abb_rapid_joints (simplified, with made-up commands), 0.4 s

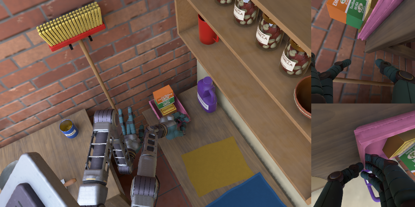R joints -56 104 0 42 -81 35 39, 681 639 51, 68 25 -69, 4 93 37, 0, tips 0 -11 230, 37 7 232, 0 17 235, -37 2 230. L joints 60 71 -8 111 -5 -98 16, 416 803 22, 55 81 -20, 18 -35 -92, 90, tips 0 61 232, 37 -164 207, 0 -58 235, -37 -164 207. Torso joints 31. Camera 338 -171 1798, 12 50 -85, 89 -44 -13
T_ROB_R: MoveAbsJ [-55.8,103.8,0.4,42.1,-81.3,35.1,39.0], v10, fine, tool0;
T_ROB_R: g_MoveTo 0.0;
T_ROB_R: Set_thumb [0.0,-11.4,230.0];
T_ROB_R: Set_index [36.8,7.2,232.2];
T_ROB_R: Set_middle [0.0,16.8,234.9];
T_ROB_R: Set_ring [-36.8,1.8,230.1];
T_ROB_L: MoveAbsJ [59.8,70.6,-7.9,111.1,-5.4,-97.9,16.2], v10, fine, tool0;
T_ROB_L: g_MoveTo 90.5;
T_ROB_L: Set_thumb [0.0,61.0,231.9];
T_ROB_L: Set_index [36.8,-163.9,206.6];
T_ROB_L: Set_middle [0.0,-57.8,234.5];
T_ROB_L: Set_ring [-36.8,-163.9,206.6];
Set_torso [30.9];

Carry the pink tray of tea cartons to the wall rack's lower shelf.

T_ROB_R: MoveAbsJ [-56.3,101.9,-0.8,45.9,-82.5,33.9,41.7], v40, fine, tool0;
T_ROB_R: Set_thumb [0.0,5.8,221.9];
T_ROB_R: Set_index [36.9,2.3,229.4];
T_ROB_R: Set_middle [0.0,0.5,228.8];
T_ROB_R: Set_ring [-36.9,2.2,229.4];
T_ROB_L: g_MoveTo 90.0;
T_ROB_L: Set_thumb [0.0,60.7,231.9];
T_ROB_L: Set_index [36.9,-164.6,207.0];
T_ROB_L: Set_ring [-36.9,-164.6,207.0];
